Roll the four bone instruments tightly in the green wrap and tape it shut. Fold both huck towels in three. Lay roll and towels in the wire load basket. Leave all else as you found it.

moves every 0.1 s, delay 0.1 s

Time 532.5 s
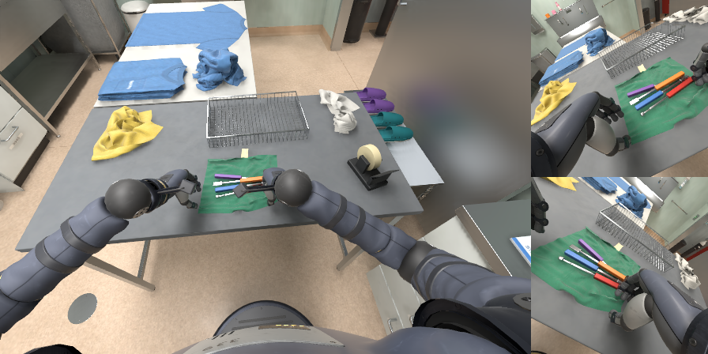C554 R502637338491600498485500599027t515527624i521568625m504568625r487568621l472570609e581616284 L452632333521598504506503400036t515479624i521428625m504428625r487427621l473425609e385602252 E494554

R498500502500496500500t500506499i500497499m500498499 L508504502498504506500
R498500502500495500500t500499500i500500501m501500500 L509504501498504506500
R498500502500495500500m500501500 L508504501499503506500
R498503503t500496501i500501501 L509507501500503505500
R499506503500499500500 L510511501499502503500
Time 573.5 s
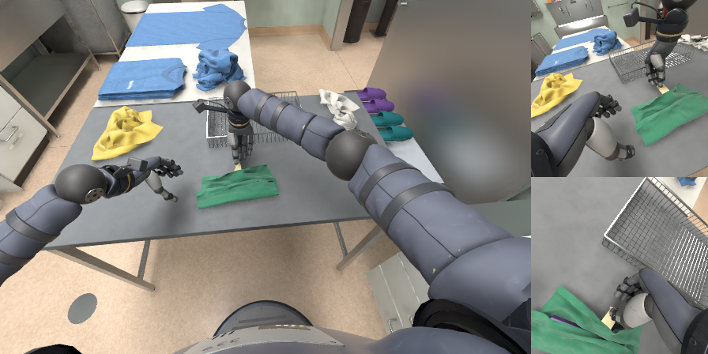C554 R476635371498585447491553584020t515529624i521564625m504564625r488565621l472567610e540575322 L439624338543590504511500401070t515496624i521411625m504410625r488410622l473408608e374591245 E494554

R500499499
hold
hold
hold
Rt500504500i500496500m500497500r500497500l500496500
Rt500505500i500495500m500495500r500495500l500494500
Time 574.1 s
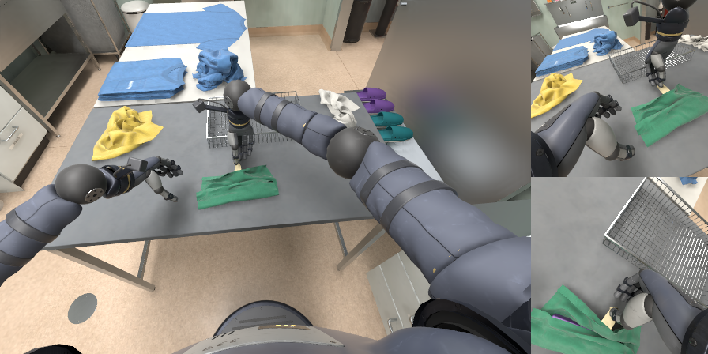C554 R476635370498585447491553584020t515529624i521564625m504564625r488565621l472567610e541574322 L439624338543590504511500401070t515496624i521411625m504410625r488410622l473408608e374591245 E494554

Rt500505500i500495500l500494500
Rt500505500i500494500m500495500r500495500l500494500
Rt500504500i500495500m500495500r500495500l500494500
Rt500504500i500494500m500495500r500495500l500494500
Rt500504500i500494500m500495500r500495500l501494500
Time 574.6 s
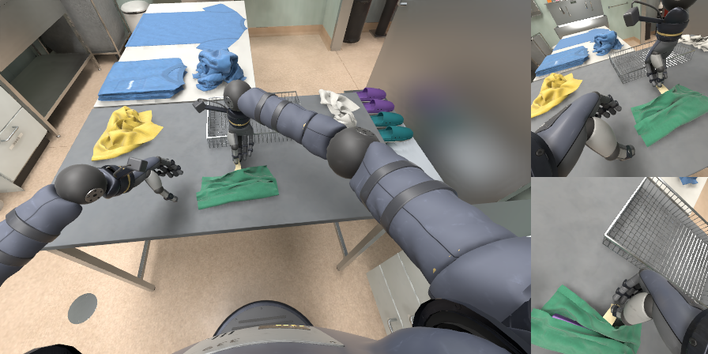C554 R476635370498585447491553584004t515537624i521556626m504556625r488557622l472557610e541574322 L439624338543590504511500401070t515496624i521411625m504410625r488410622l473408608e374591245 E494554

R500499500t500505500i500494499m500495500r500495500l501494500
Rt500505500i500493498m500495500r500495500l501495499
Rt500506500m500495500r500495500
Rt500507500i500499500m500495500r500495500
Rt500507499
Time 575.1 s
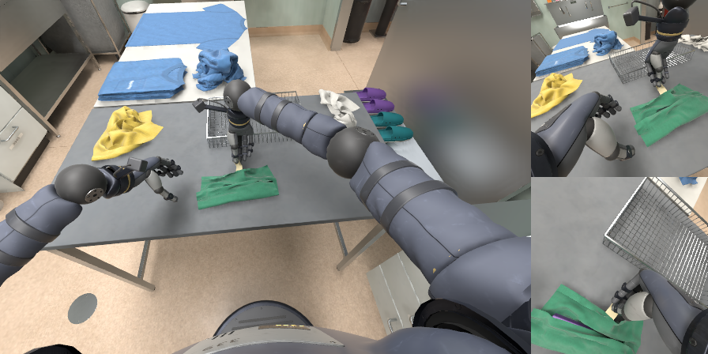C554 R476635371498585447491553584000t514540626i522551626m504550626r488549622l473549609e541574322 L439624338543590504511500401070t515496624i521411625m504410625r488410622l473408608e374591245 E494554

Rt501511496i499494498m501496498
Rt502521492i498487495m501493496
Rt503526490i498485494m501492496
hold
hold
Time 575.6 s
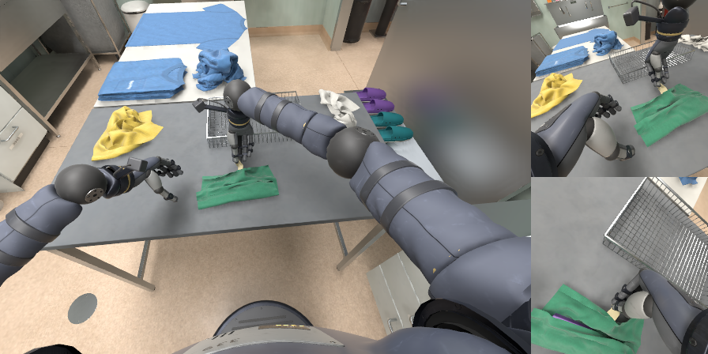C554 R476635371498585447491553584000t514543625i520548625m503550627r488547622l473549609e541574322 L439624338543590504511500401070t515496624i521411625m504410625r488410622l473408608e374591245 E494554

hold
hold
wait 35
R500498497501499500500e506497502
R500495495503499500500
R501492494505499501500
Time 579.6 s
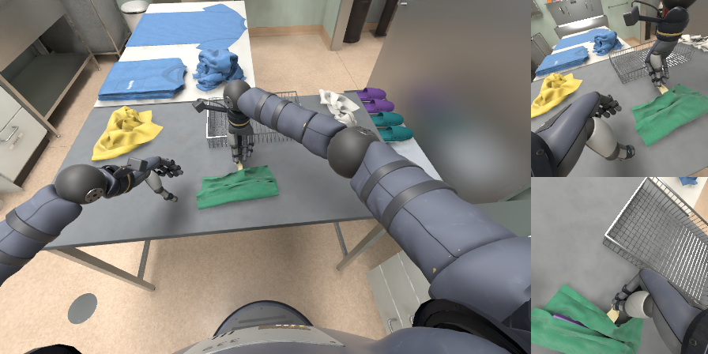C554 R476634370499585448491552585000t513543625i519549625m503549627r488547622l473549609e543574323 L439624338543590504511500401070t515496624i521411625m504410625r488410622l473408608e375591245 E494554

R502491492505499501500
R502491491506499501500
R501491491506499502500
R501491491506499502500
R501492491506499501500
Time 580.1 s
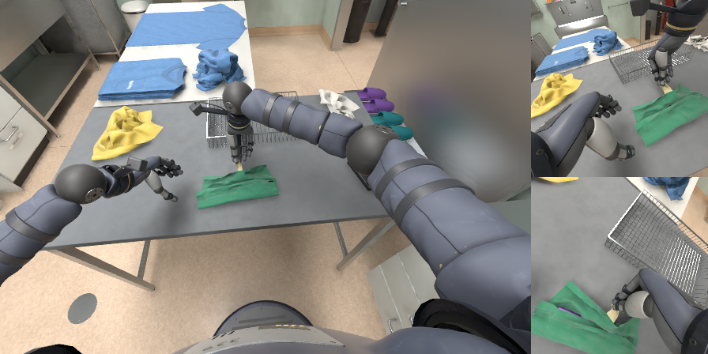C554 R477629366497590457488542590000t513543625i519549625m503549627r488547622l473549609e553574324 L439623338543590504511500401070t515496624i521411625m504410625r488410622l473408608e374591245 E494554

R501493491505499501500
R501494492505500502500
R501495492506500502500
R501495492506499502500
R501496493505499502500
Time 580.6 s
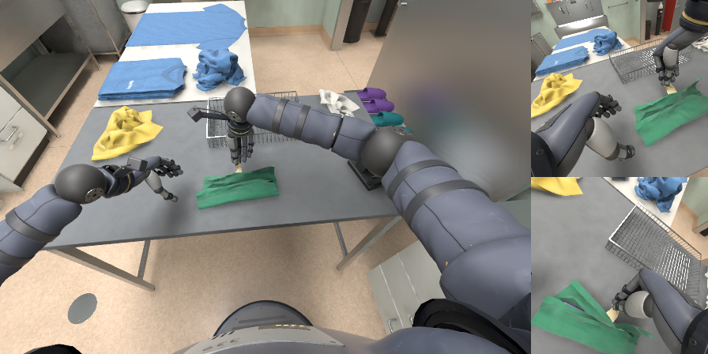C554 R477626362495595468486531594000t513543625i519549625m503549627r488547622l473549609e559575324 L439623338543590504511500401070t515496624i521411625m504410625r488410622l473408608e374591245 E494554

R501497493505499502500
R502497492506500502500
R502497492506500502500
R501497492506499502500
R501497492506499502500
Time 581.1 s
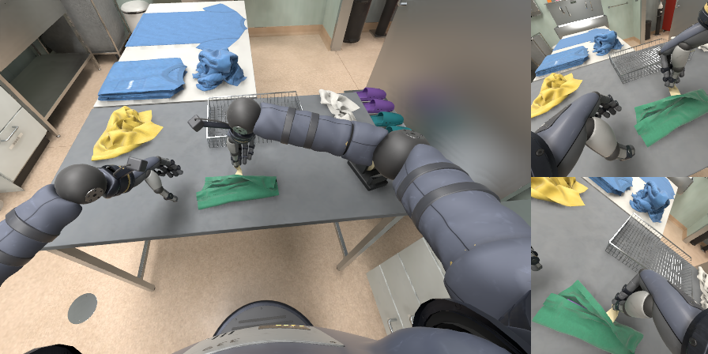C554 R478624358491597478484520597000t513542625i519549625m503549627r488547622l473549609e565577323 L439623338543590504511500401070t515496624i521411625m504410625r488410622l473408608e374591245 E494554

R501497493506500502500
R501498493506500502500
R501498493506499502500
R501498493506499501500e507499499
R501499493506500501500
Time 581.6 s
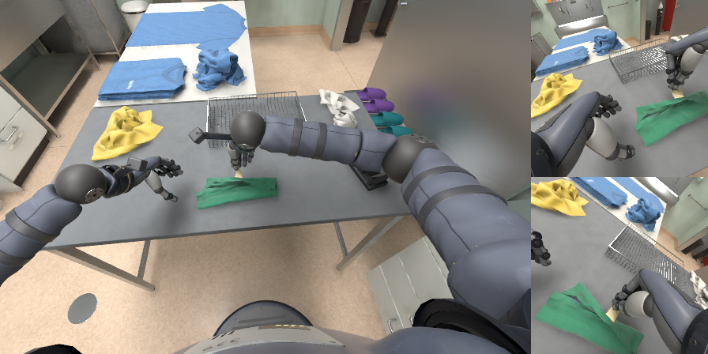C554 R478623355488599490482508598000t513543625i519549625m503549627r488547622l473549609e569578321 L439623338543590504511500401070t515496624i521411625m504410625r488410622l473408608e374591245 E494554

R501499493506500501500
R501500493506500501500
R501500494506500501500
R502500494506499501500
R502500493506499501500
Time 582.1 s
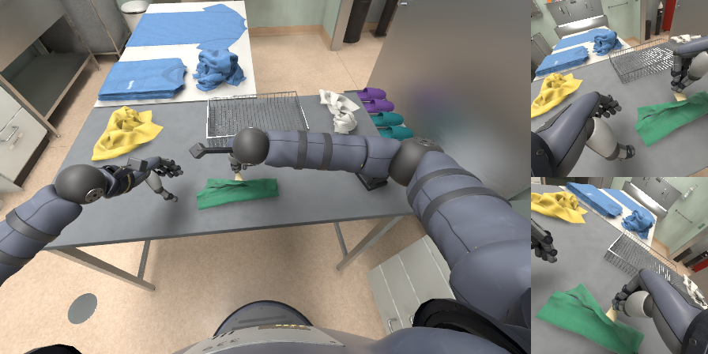C554 R478623352486599500482498598000t513542625i519549625m503549627r488547622l473549609e571579321 L439624338543590504511500401070t515496624i521411625m504410625r488410622l473408608e374591245 E494554

R501500493506500502500
R501500493506500501500
R501500494506500501500
R501500494506500501500
R501501493506500501500
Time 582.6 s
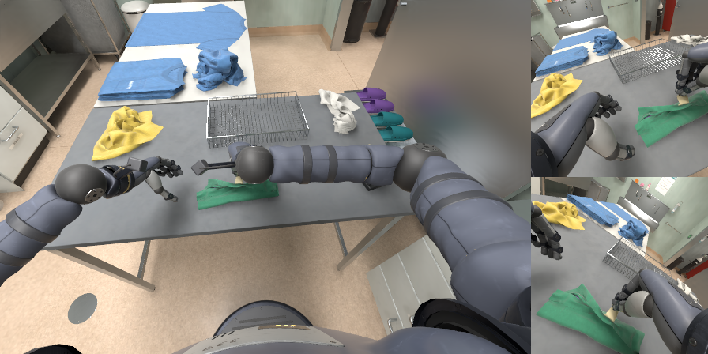C554 R479623349484598512482485597000t513542625i519549625m503549627r488547622l473549609e573582319 L439624338543590504511500401070t515496624i521411625m504410625r488410622l473408608e374591245 E494554

R501501493506499501500
R501501493506499501500e503502499
R502500494507500501500e502502499
R501500494507500501500
R501501494506500502500
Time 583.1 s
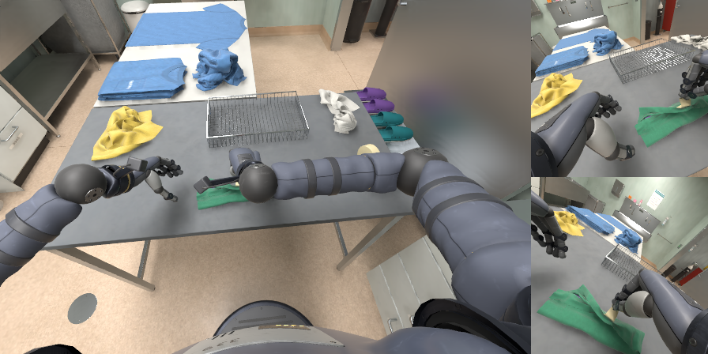C554 R480623345482595524481473594000t513542625i519549625m503549627r488547622l473549609e575584317 L439623338543590504511500401070t515496624i521411625m504410625r488410622l473408608e374591245 E494554

R501502494506499502500
R502502494506499502500
R502503494506500502500
R502503494505500502500
R501502494506499502500
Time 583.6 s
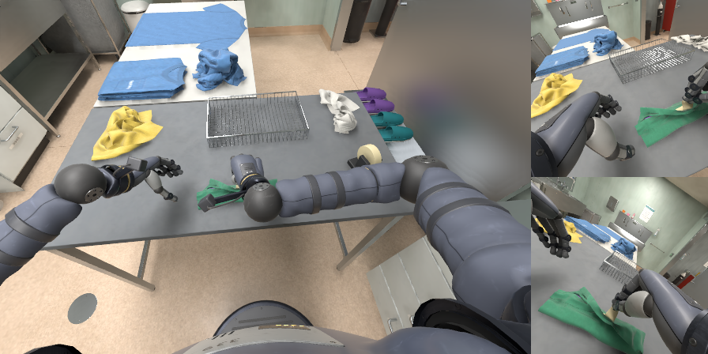C554 R480624343478592534482462591000t513542625i519549625m503549627r488547622l473549609e576587316 L439623338543590504511500401070t515496624i521411625m504410625r488410622l473408608e374591246 E494554

R501503494506499502500
R502503494506500503500
R502503494506500503500
R501503494506499502500e502503497
R501503494506499502500
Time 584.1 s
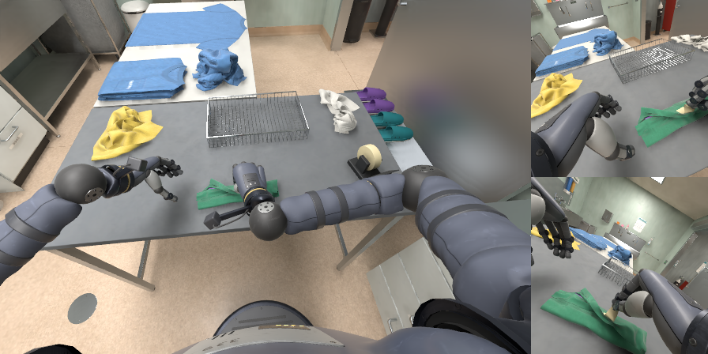C554 R481625340473586544483451585000t513542625i519549625m503549627r488547622l473549609e578591313 L439623338543590504511500401070t515496624i521411625m504410625r488410622l473408608e374591245 E494554

R502503494506499502500
R502503494505500502500
R502502495505500502500
R501502495505499502500
R501502496504499502500
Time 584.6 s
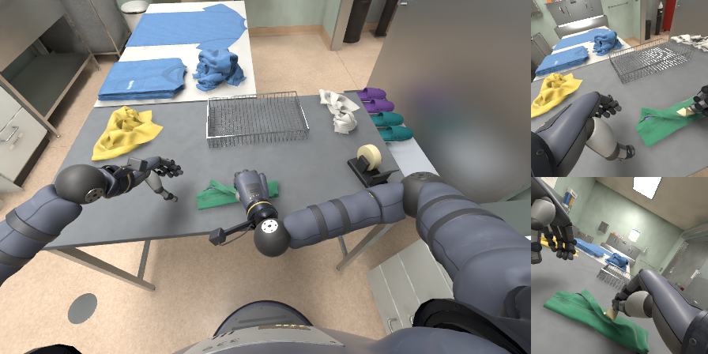C554 R481627337470580552484442580000t513542625i519549625m503549627r488547622l473549609e579594310 L439624338543590504511500401070t515496624i521411625m504410625r488410622l473408608e374591245 E494554

R501502498503500501500
R501501499
R500500499
hold
hold
L504502505497501502500
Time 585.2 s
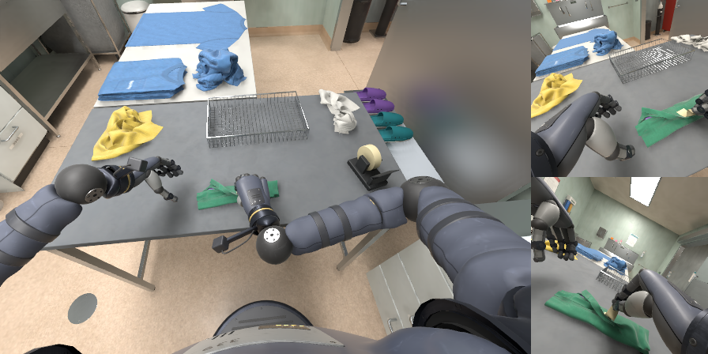C554 R482627336468577555485439577000t513542625i519549625m503549627r488547622l473549609e579595309 L439624338543590504511500401070t515496624i521411625m504410625r488410622l473408608e374591245 E494554

L509505510494501504500
L515508516491501507500
L518510520489501509500
L522510519489502511500
L524510516489502511500
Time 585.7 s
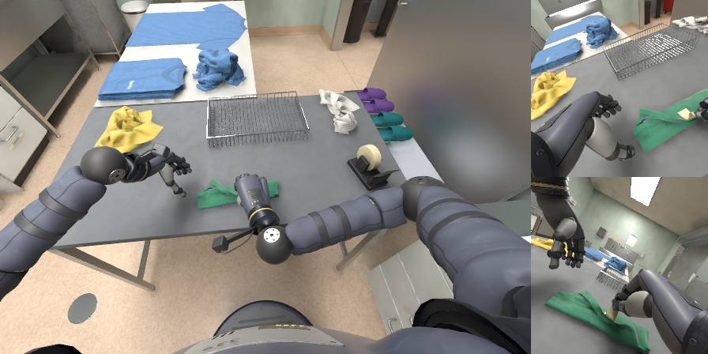C554 R482627336468577555485439577000t513542625i519549625m503549627r488547622l473549609e579595309 L445628345533594490510486401070t515496624i521411625m504410625r488410622l473408608e385597265 E494554

L526510513490502512500
L528510511491503512500
L526512508492503510500
L521514505494502508500
L513516501497501504500
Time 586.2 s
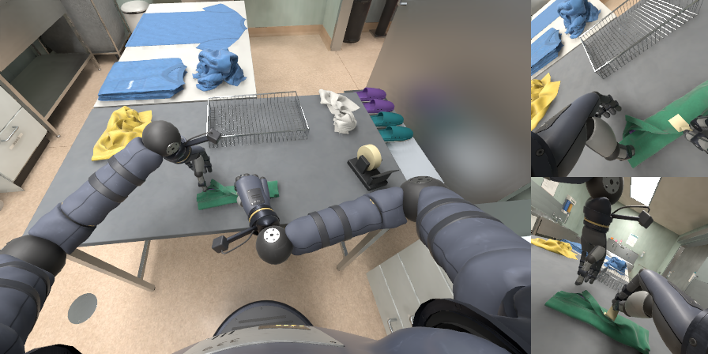C554 R482627336468577555485439577000t513542625i519549625m503549627r488547622l473549609e579595309 L458634350513595472509470405070t515496624i521411625m504410625r488410622l473408608e401599283 E494554

L506515498
L502510498500500500500
hold
hold
hold
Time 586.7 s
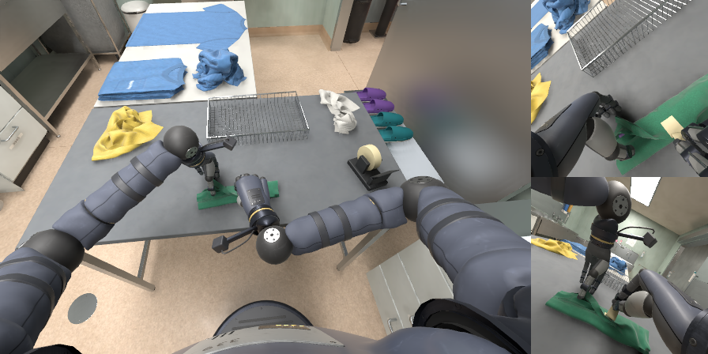C554 R482627336468577555484439577000t513542625i519549625m503549627r488547622l473549609e579595309 L461639350510595470509469405070t515496624i521411625m504410625r488410622l473408608e403600283 E494554

hold
L500500498
L500500495
L500500493
L500500491
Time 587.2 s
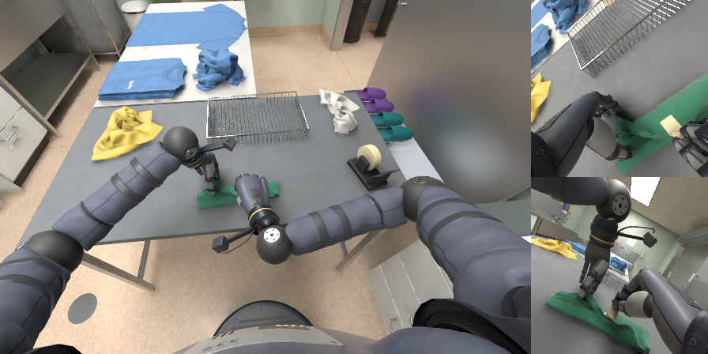C554 R482627336468577555484439577000t513542625i519549625m503549627r488547622l473549609e579595309 L461639349510595470509469405070t515496624i521411625m504410625r488410622l473408608e403600282 E494554

L500500490
L500500490
L500498490
L500497491
L500496492
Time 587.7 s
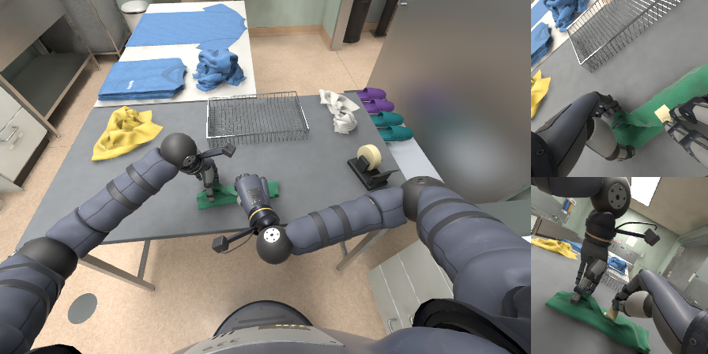C554 R482627336468577555484439577000t513542625i519549625m503549627r488547622l473549609e579595309 L461639344510595470510469405070t515496624i521411625m504410625r488410622l473408608e400601279 E494554

L499494493
L499493494
L499493494
L499494493501499500500
L499496493501499499500
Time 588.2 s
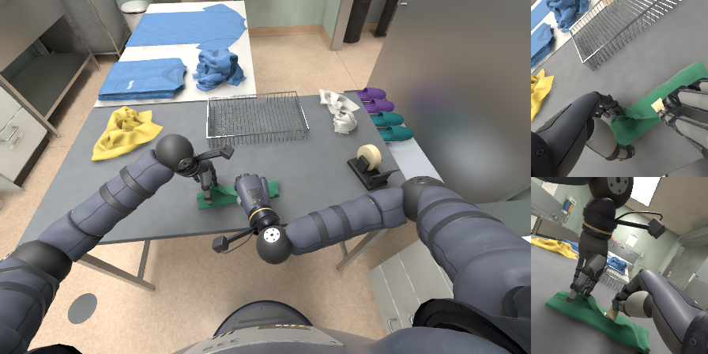C554 R482627336468577555484439577000t513542625i519549625m503549627r488547622l473549609e579595309 L460635340510595471510470405070t515496624i521411625m504410625r488410622l473408608e398601278 E494554

L499497493502500499500
L498498493502500498500
L498500492502499498500
L499500492503499498500
L499499492503499498500
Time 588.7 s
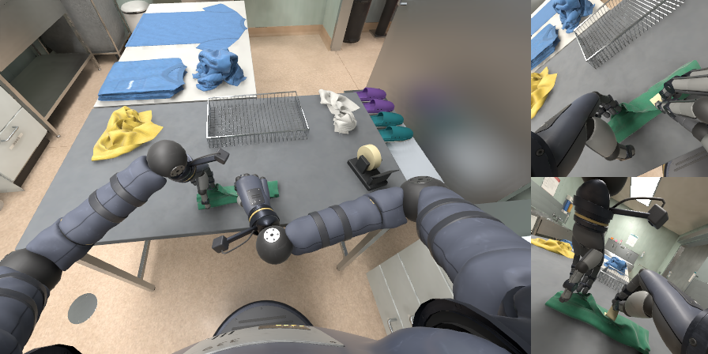C554 R482627336468577555484439577000t513542625i519549625m503549627r488547622l473549609e579595309 L459635336514596474510473404070t515496624i521411625m504410625r488410622l473408608e395602273 E494554

L498499492502500498500
L499500492502500498500
L499500491
L498500490
L498500490
